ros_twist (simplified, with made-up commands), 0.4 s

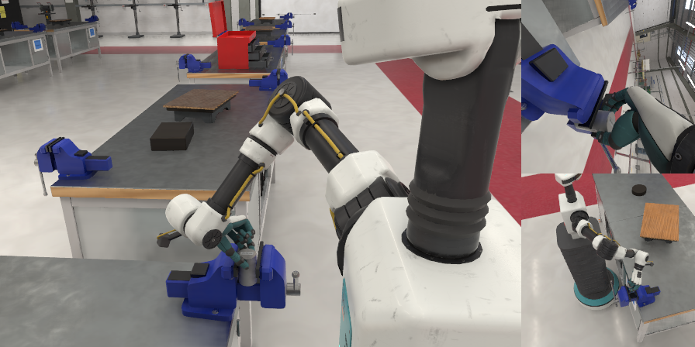R 245 -546 1036, -58 1 -82, -6 -100 3, 37, tips 15 17 125, 24 69 125, 6 69 125, -9 40 60, -21 40 54. Camera 120 363 1639, 9 -92 -39, -100 -9 -2

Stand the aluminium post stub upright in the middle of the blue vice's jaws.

twist: {linear: {x: -0.001, y: -0.063, z: 0.003}, angular: {x: 0.00, y: 0.00, z: 0.00}}
gripper: {position: 0.023}
thumb: {thumb_x: 0.000, thumb_y: 0.000, thumb_z: 0.000}
index: {index_x: -0.002, index_y: 0.002, index_z: 0.002}
middle: {middle_x: 0.000, middle_y: 0.000, middle_z: 0.000}
ring: {ring_x: -0.002, ring_y: 0.003, ring_z: -0.004}
little: {little_x: -0.002, little_y: 0.002, little_z: -0.008}
